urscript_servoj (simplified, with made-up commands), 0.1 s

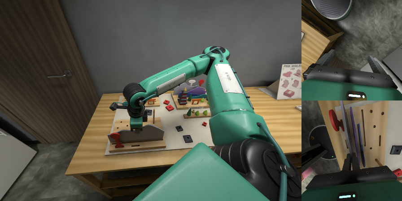R joints 111 47 -107 135 -82 77 25, 398 -159 145, 2 3 -100, 87 -49 0, 6. L joints 116 74 -95 123 107 -102 51, 432 364 255, 0 0 -100, 0 100 0, 110. Torso joints 543. Base. Head -34 39. Camera 125 -48 565, 64 -44 -63, -57 -82 0
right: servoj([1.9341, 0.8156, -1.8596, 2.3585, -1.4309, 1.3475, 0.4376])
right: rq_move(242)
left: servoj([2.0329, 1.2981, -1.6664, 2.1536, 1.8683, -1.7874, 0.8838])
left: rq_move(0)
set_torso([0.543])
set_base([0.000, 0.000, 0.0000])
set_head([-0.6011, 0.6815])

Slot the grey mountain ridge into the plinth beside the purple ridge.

right: servoj([1.9293, 0.8189, -1.8634, 2.3605, -1.4389, 1.3454, 0.4366])
right: rq_move(255)
set_base([0.000, 0.000, 0.0001])
